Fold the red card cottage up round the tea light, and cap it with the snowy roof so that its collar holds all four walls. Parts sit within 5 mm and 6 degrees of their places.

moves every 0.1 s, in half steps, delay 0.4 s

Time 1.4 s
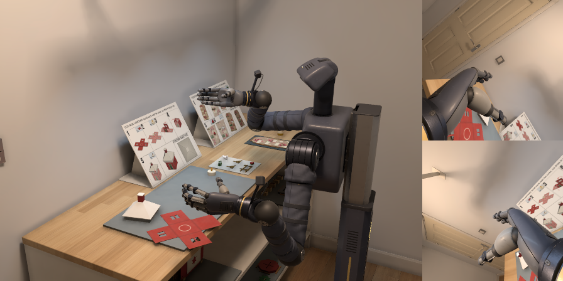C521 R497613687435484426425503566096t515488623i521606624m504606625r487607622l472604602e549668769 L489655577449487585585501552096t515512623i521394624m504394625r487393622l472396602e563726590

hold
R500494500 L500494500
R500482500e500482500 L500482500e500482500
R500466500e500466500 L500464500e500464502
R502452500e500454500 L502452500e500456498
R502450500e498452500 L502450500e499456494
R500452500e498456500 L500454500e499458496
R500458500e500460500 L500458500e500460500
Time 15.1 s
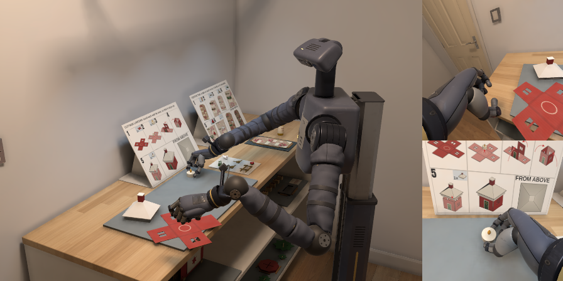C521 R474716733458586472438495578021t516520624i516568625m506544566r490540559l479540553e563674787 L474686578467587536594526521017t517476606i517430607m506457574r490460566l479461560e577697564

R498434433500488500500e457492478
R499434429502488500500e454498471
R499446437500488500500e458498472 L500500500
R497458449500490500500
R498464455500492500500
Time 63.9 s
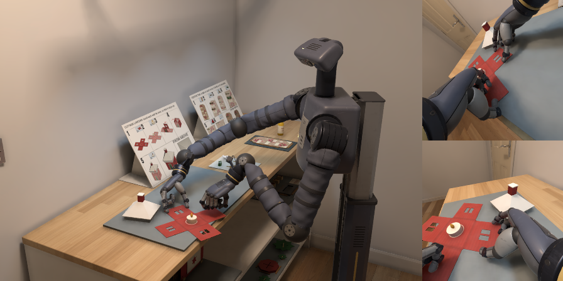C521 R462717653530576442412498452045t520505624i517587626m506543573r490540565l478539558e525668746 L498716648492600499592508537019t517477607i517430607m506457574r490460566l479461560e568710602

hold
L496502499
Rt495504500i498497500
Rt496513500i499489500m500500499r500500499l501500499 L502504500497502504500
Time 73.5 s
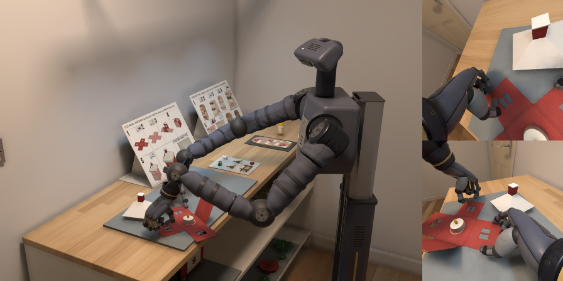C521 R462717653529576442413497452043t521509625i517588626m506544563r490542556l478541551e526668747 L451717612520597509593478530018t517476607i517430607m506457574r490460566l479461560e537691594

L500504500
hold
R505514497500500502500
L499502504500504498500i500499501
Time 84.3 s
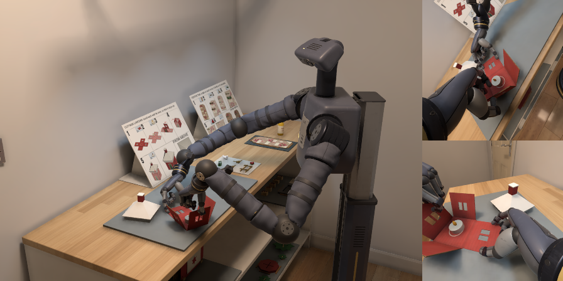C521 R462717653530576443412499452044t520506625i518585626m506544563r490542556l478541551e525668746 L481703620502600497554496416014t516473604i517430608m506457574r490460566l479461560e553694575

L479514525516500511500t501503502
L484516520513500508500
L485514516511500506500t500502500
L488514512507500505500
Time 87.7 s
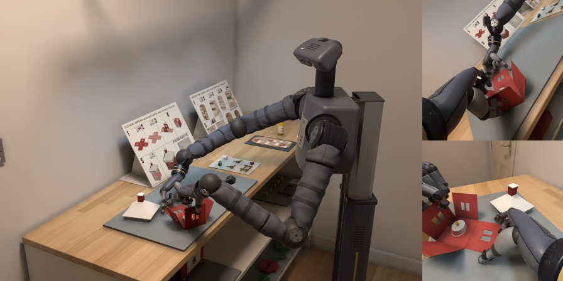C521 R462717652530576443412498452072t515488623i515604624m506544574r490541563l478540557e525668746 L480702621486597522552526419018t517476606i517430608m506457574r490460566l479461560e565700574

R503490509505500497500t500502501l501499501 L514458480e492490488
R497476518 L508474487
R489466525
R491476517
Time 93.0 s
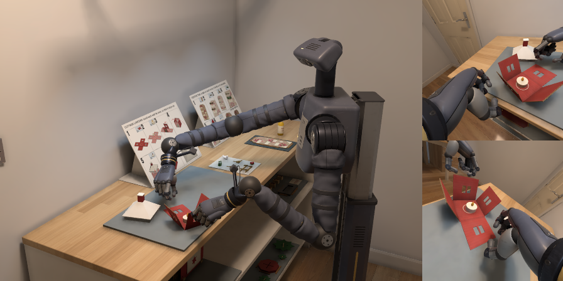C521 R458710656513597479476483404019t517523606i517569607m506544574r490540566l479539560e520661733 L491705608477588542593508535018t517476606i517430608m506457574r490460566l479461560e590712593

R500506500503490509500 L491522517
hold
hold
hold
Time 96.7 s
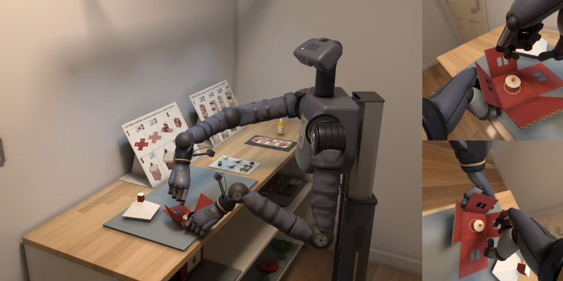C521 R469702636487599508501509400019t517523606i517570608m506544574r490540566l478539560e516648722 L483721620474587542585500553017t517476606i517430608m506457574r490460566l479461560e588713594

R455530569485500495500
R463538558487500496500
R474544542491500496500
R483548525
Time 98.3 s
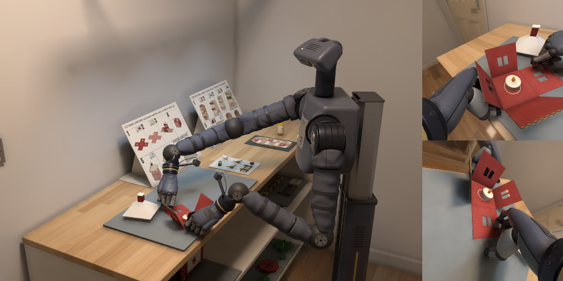C521 R457719655491600495502495400019t517523606i517570608m506544574r490540566l478539560e519661729 L483720620474587542585500553017t517476606i517430608m506457574r490460566l479461560e588713594

Ri503494503
Ri504490498
Ri504487493
Ri502487492
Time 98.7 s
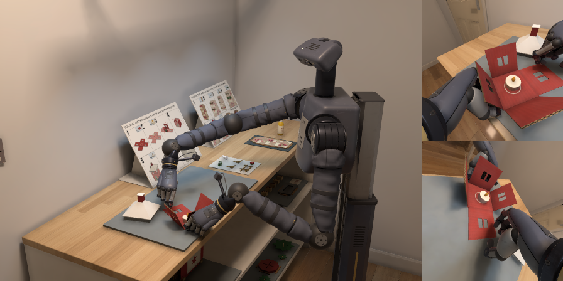C521 R457715656492600499502499400019t517523606i517570608m506544574r490540566l478539560e518657729 L483720620474587542585500553017t517476606i517430608m506457574r490460566l479461560e588712594

Ri501489491
Ri500490491
Ri499491490
Ri499492490
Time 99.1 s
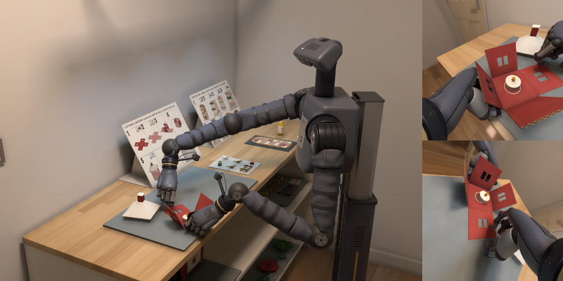C521 R457715656492600499502499400014t517523606i521561606m506544574r490540566l478539560e518657729 L483720620474587542585500553017t517476606i517430608m506457574r490460566l479461560e588712594

Ri499493489
Ri499494489
Ri500495489
Ri500496490
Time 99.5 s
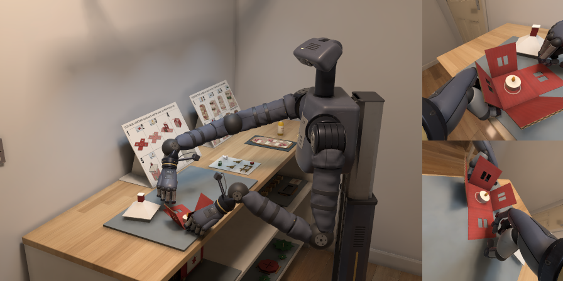C521 R457715656492600499502499400007t517523606i521547594m506544574r490540566l478539560e518657729 L483720620474587542585500553017t517476606i517430608m506457574r490460566l479461560e588712594

R500502500i500496491
R500516500i500497495
R502532498
R502532498
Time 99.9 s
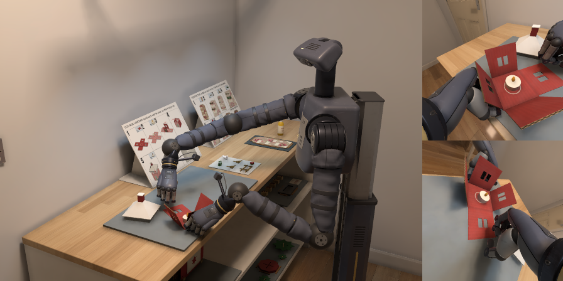C521 R457715656492600499502499400003t517523606i520539580m506544574r490540566l478539560e518657729 L483720620474587542585500553017t517476606i517430608m506457574r490460566l479461560e588712594

R502522498
R500510498
hold
hold
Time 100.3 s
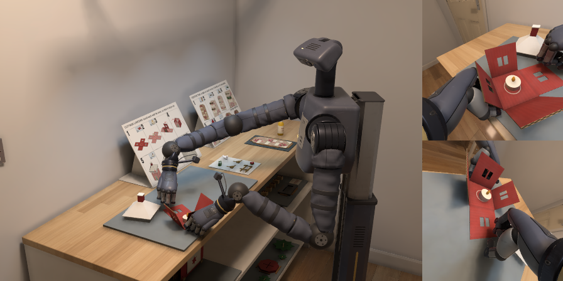C521 R457719656492600499502499400001t517523606i520535572m506544574r490540566l478539560e519660727 L483720620474587542585500553017t517476606i517430608m506457574r490460566l479461560e588712594

hold
R500504500509500504500
R500504498519500507500
R500504498521500508500t500500501
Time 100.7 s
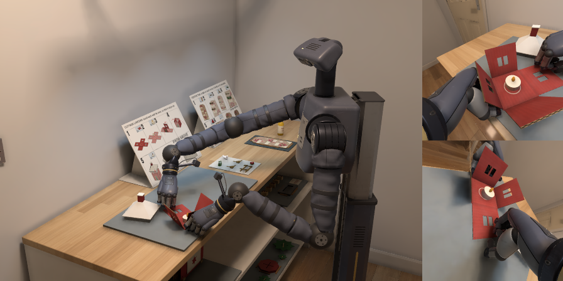C521 R457721655492600499502499400001t517523606i520535572m506544574r490540566l478539560e519660726 L483720620474587542585500553017t517476606i517430608m506457574r490460566l479461560e588712594

R500502498517500507500
R500502498509500504500
R500500500
hold
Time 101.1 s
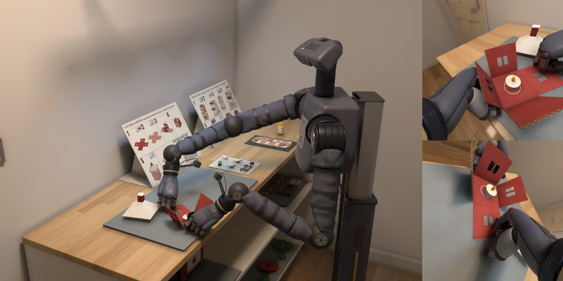C521 R457721655488599508502508400001t517523606i520535572m506544574r490540566l478539560e519659725 L483720620474587542585500553017t517476606i517430608m506457574r490460566l479461560e588712594

hold
R503502496 L500500502500498500500
R505502493 L499500504
R506502491 L499498504500498500500
R505502493
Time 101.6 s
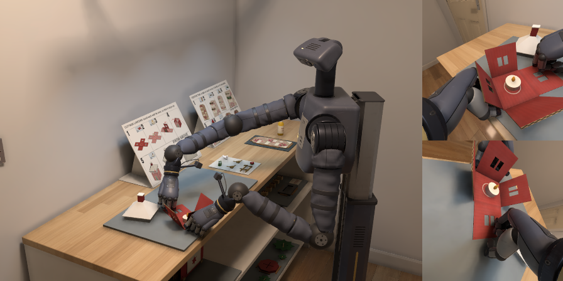C521 R457722655486598514501514401001t517524606i520535572m506544574r490540566l478539560e518657724 L483720620474587542585500553017t517476606i517430608m506457574r490460566l479461560e588712594

R505502493 Lt501501501
R503500494
R503494496500498502500
R503486496497498506500
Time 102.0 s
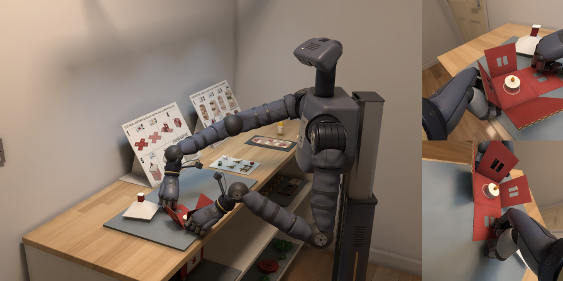C521 R457722654486598514501514401001t516523606i520535572m506544574r490540566l478539560e518657724 L483720621473587542584500555017t516476606i517430608m506457574r490460566l479461560e588713595

R503476494
R505472495 Li500499500
R506470491
R508468487e493478503
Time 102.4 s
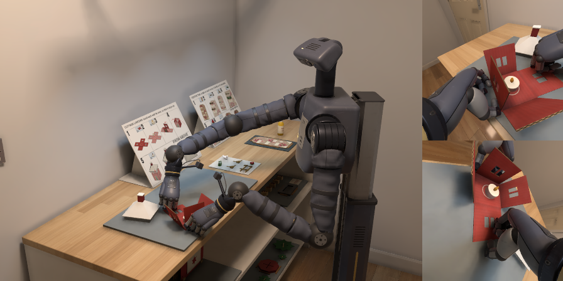C521 R458721654485598514502514401002t516523607i520535572m506544574r490540566l478539560e518657724 L483720620473587542584500555017t517476606i517430608m506457574r490460566l479461560e588713595

R511466482
R516464477 Lt501501501
R520466467
R525468462
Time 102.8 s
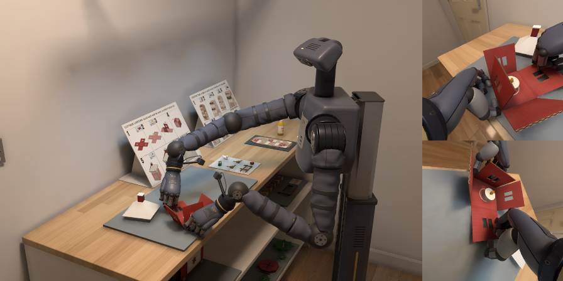C521 R458715653483598513502513401002t516522607i520535572m506544574r490540566l478539560e517654727 L483720620473587542584500555018t517476606i517430607m506457574r490460566l479461560e588713595

R528472458496500497500
R526476458495500495500
R528484458495500495500 Lt501501500i500500501
R526492460495500495500
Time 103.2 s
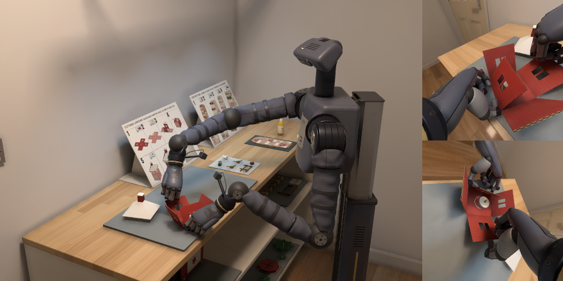C521 R462707648483598513502513401002t515522607i520535572m506544574r490540566l478539560e516650726 L483720620473587542584500555018t517476607i517429607m506457574r490460566l479461560e588712595

R515498474494500497500
hold
L500502502
Lt500499500
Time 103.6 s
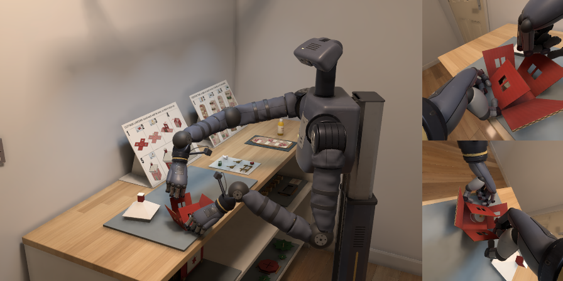C521 R468702639486599510503510401001t516523606i520535572m506544574r490540566l478539560e516649723 L483720620473587542584500555018t517477607i517430607m506457574r490460566l479461560e588713595

hold
Lt499499500
hold
hold
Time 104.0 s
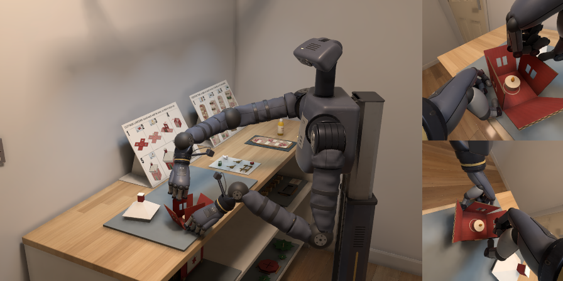C521 R469702637487599508503508400001t516523607i520535572m506544574r490540566l478539560e516649722 L483720621473587542584500554019t518477607i517429608m506457574r490460566l479461560e588713595

Li500500499
R503498496498500498500
R509498485489498492500
R517500475480498486500
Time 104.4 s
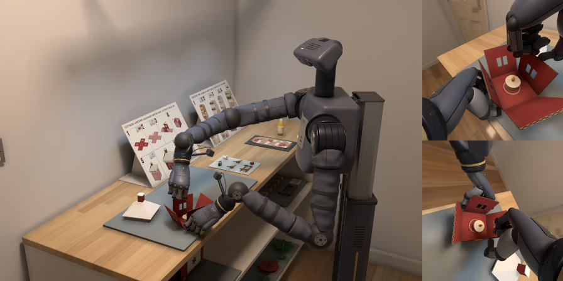C521 R469702637487599507503508400001t517523607i520535572m506544574r490540566l478539560e516649722 L483720621473587542584500555018t517476607i517430608m506457574r490460566l479461560e588713595

R514502476478498486500
R511504484482498489500e506518503
R511504486484500489500
R511506486482502489500
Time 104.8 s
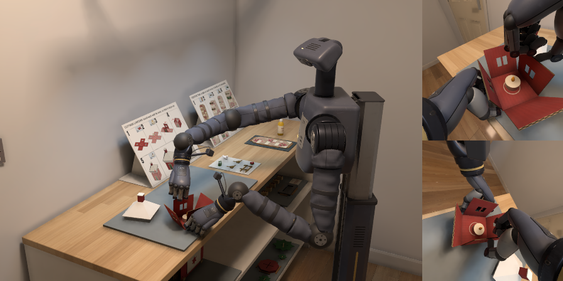C521 R471701633492600500504500400001t517523607i520535572m506544574r490540566l478539560e516652722 L483720621473587542584500555018t517476607i517430607m506457574r490460566l479461560e588713595

R511514486478500486500
R508520487476500486500
R506520489482500489500
R505516493487500492500
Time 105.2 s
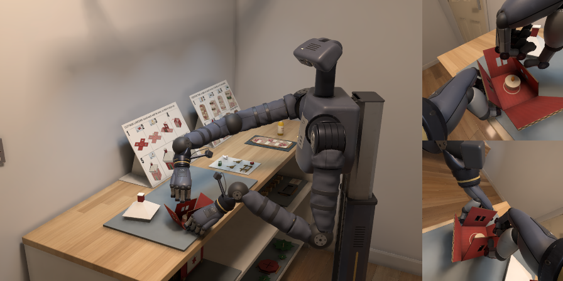C521 R474702629501599485503485401001t517523607i520535572m506544574r490540566l478539560e518657722 L483720621473587542584500555018t517476607i517430607m506457574r490460566l479461560e588713595

R505508495493500495500
R502504498
hold
hold
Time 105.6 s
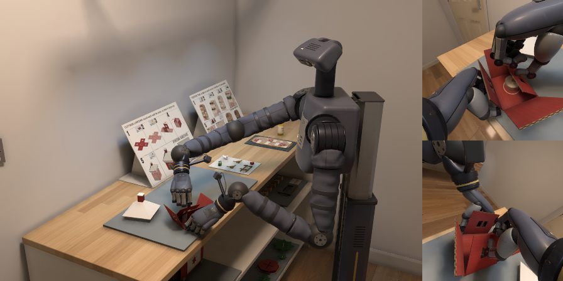C521 R476706626510595472501471404001t517523606i520535572m506544574r490540566l478539560e521664721 L482720621473587542584500555018t517476607i517430607m506457574r490460566l479461560e588713595

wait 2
R497492504
R492486511
R483482525
R474482540
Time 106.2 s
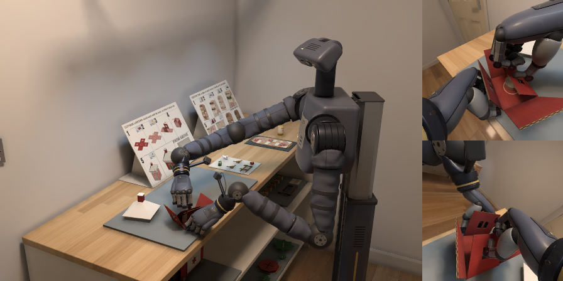C521 R476707626511595471501471404001t517523606i520535572m506544574r490540566l478539560e521665720 L483720621473587542584500555018t517476607i517430607m506457574r490460566l479461560e588713595

R469486547
R469494547
R470504543
R475504538
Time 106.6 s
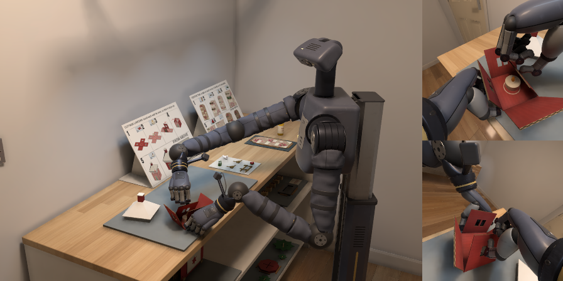C521 R472703631511595471501471404001t517523606i520535572m506544574r490540566l478539560e520663723 L483720621473587542584500555018t517476607i517430607m506457574r490460566l479461560e588713595

R478478531
R481452527e489466516
R483446527e487464516
R483456527
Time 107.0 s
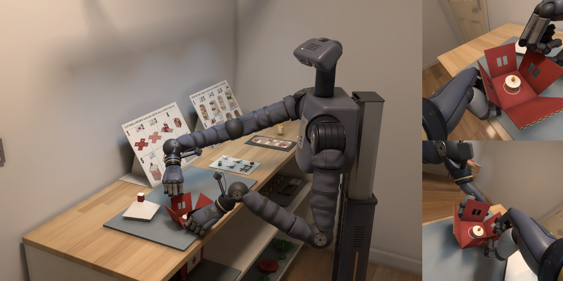C521 R466703641511595471501470405001t517523606i520535572m506544574r490540566l478539560e520662725 L482720621473587542584500555018t517476607i517430607m506457574r490460566l479461560e588713595

R489476514
hold
hold
R500500500
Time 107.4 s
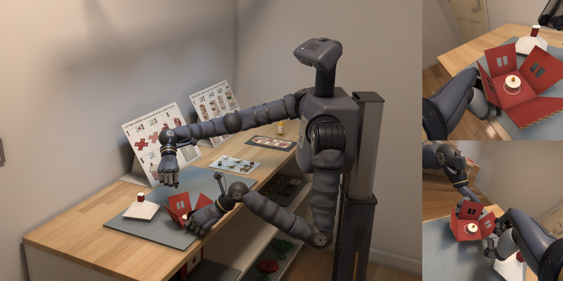C521 R462693647511595471501470404001t517523606i520535572m506544574r490540566l478539560e517655728 L483720621473587542584500555018t517476607i517430607m506457574r490460566l479461560e588713595

hold
hold
Ri499500501
Rt501498505i500500515
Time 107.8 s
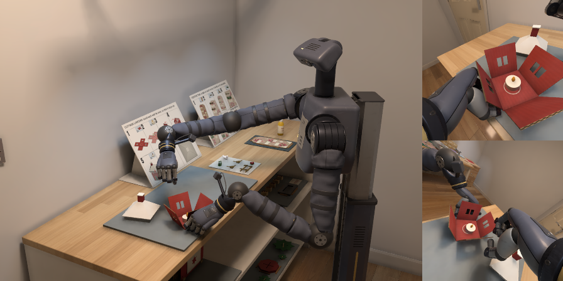C521 R461692647511595471501471404001t517523606i520535572m506544574r490540566l478539560e517655728 L482720621473587542584500555018t517476607i517430607m506457574r490460566l479461560e588713595

Rt501488514i500516543
Rt502474517i499549552
Rt499469511i498565535
Rt498476503i495556509
Rt497488499i496529497
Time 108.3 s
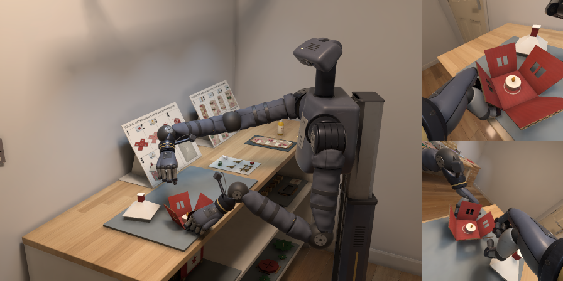C521 R461692648511595471501471404001t517522609i520534581m506544574r490540566l478539560e517655728 L483720621473587542584500555018t517476607i517430607m506457574r490460566l479461560e588713595

hold
hold
hold
R505500495504506501500t500510501i500496501 L511494484
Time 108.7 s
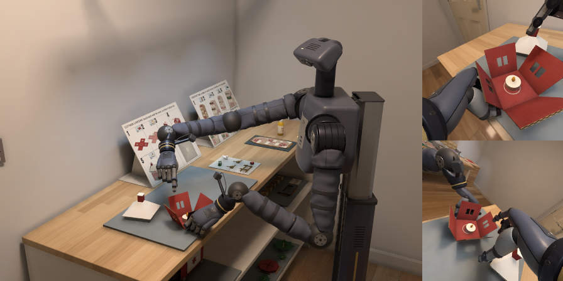C521 R461692648511595471501471404067t516490624i517600625m506544574r490540566l478539560e517655728 L483720621473587542584500555018t517476607i517430607m506457574r490460566l479461560e588713595

R510500488508510501500t500516501i500489501 L522490467
R515498484508512501500t500515501i500488501 L527488462
R515496482508514501500t500513500i500486500 L527488462
R513498482510514502500t500507500i500487500 L525490464
R511498484510514502500t500507500i500494500 L523490465
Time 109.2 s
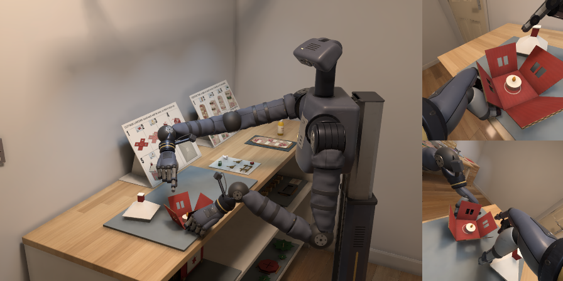C521 R462692647510596473498473404065t515493624i515603625m506544574r490540566l478539560e517655730 L484720618473587542584500555018t517476607i517430607m506457574r490460566l479461560e590712593

R513498484510516502500i500494500 L514494480
R515498482510516500500t500509500i500493500m500500499r500500499l501500499
R513498482510514500500t500501500i500497500m499500500r500500499l501500500 L500500500
R511498482508514501500t500508500i500491500m500500499l500500499
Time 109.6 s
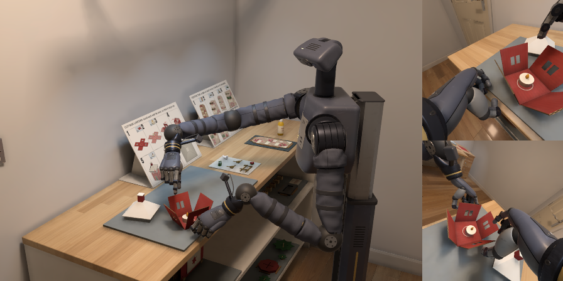C521 R465692643506597479489480403041t515509624i515585625m506544574r490540566l478539560e517653733 L490717610473587542584500555018t517476607i517430607m506457574r490460566l479461560e596711587

R513500482508514501500t500497500i500502500m500500501r500500501l500500501
R515500482510514502500
R515498482510514502500e493470493
R513498482510514502500e494472489
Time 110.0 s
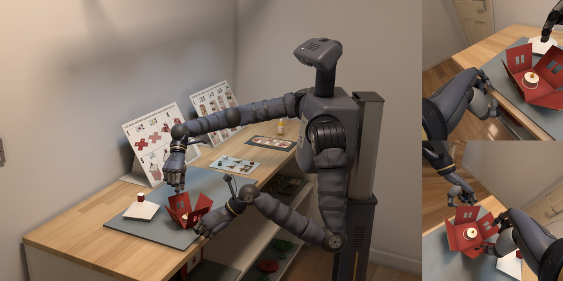C521 R467691640504599486477487403033t515514624i515580625m506544574r490540566l479539559e516650733 L491717608473587542584500555018t517476607i517430607m506457574r490460566l479461560e596710586

R511498484510514502500m500500499
R513498484510514502500r500500499
R513498484508512501500l500500499
R508498487506510501500
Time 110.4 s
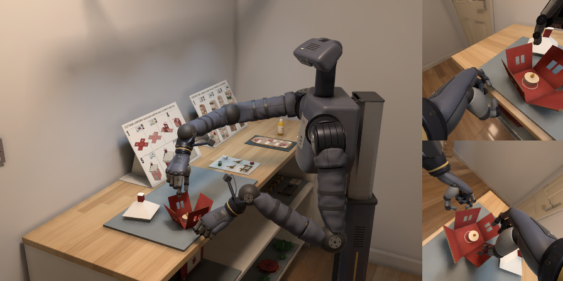C521 R470691636502600491468492405035t515513624i515581625m506544575r490540567l479539560e516646732 L491717608473587542584500555018t517476607i517430607m506457574r490460566l479461560e596710586

R503500492504506501500
R502500498
hold
hold
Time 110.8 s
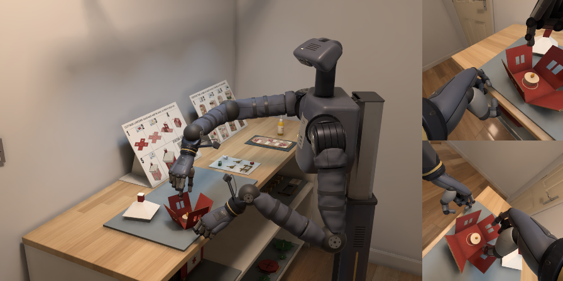C521 R473691632500600499458499409036t515512624i515581625m506544574r490540566l479539560e515642728 L491717608473587542584500555018t517476607i517430607m506457574r490460566l479461560e596710586

R500522500
R500544498
R500554498
R500552502
